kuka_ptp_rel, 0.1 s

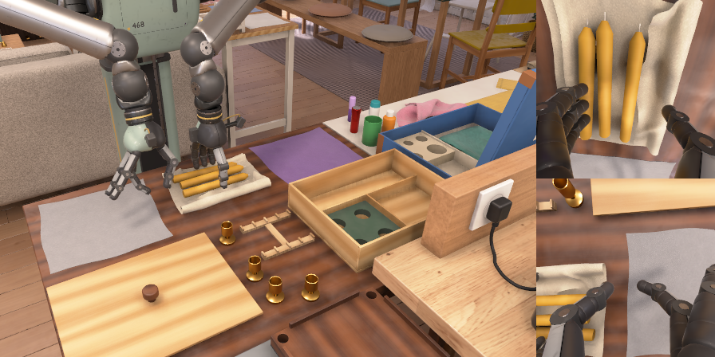R joints 112 40 -123 107 -60 -9 -112, 598 -224 883, 35 -1 -94, -4 -100 0, 30, tips 0 -25 145, 23 100 131, 0 23 146, -23 101 130. L joints 102 -7 -118 69 -66 21 -16, 569 -62 848, 0 0 -100, 100 -5 0, 96, tips 0 58 145, 23 -56 147, 0 -56 147, -23 -56 147. Torso joints 677. Base. Camera 1503 -515 1505, -70 46 -55, 55 83 0

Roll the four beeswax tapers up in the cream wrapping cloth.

R: GRIP(29.3)
L: PTP_REL {A1 0.08, A2 0.19, A3 0.25, A4 0.63, A5 -0.09, A6 -0.27, A7 0.37}
L: GRIP(97.3)
